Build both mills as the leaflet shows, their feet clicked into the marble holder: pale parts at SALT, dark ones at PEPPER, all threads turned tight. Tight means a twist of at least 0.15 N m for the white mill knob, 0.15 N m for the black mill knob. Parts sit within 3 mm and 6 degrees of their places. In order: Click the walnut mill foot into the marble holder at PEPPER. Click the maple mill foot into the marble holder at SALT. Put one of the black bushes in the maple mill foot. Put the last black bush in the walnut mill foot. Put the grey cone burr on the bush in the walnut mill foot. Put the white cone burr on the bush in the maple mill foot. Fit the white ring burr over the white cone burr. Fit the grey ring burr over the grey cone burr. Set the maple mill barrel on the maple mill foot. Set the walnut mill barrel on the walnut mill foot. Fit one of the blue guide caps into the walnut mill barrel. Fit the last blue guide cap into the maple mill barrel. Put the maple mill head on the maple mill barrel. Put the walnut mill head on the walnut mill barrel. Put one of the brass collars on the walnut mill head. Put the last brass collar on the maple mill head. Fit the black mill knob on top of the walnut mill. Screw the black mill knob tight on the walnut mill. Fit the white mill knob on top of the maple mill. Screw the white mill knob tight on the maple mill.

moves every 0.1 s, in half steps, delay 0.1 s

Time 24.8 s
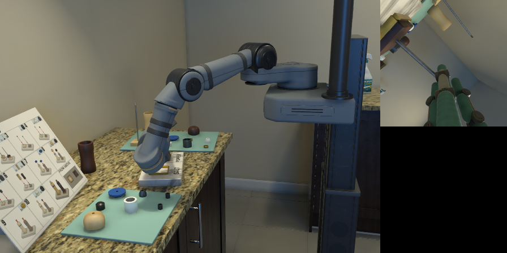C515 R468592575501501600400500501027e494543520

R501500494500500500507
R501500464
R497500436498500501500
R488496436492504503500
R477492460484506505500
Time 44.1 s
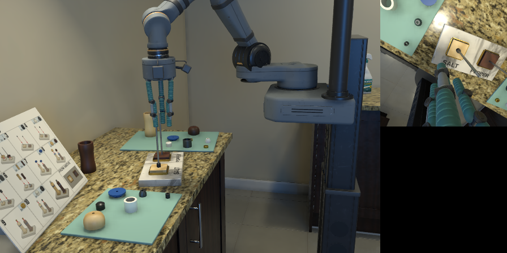C515 R476576529501600501412500547034e518470555

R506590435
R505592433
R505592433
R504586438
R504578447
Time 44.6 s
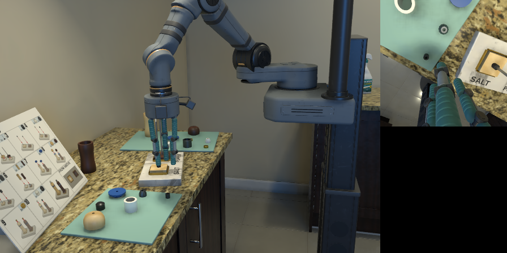C515 R478600511501600501412501547036e509484537

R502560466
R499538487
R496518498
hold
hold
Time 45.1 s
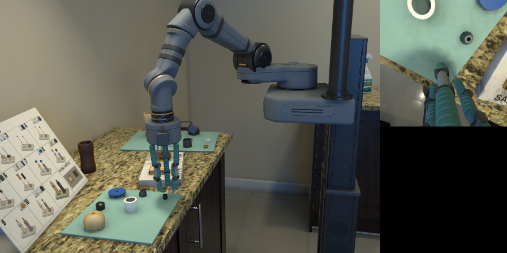C515 R479614504501600501412500547036e505494528

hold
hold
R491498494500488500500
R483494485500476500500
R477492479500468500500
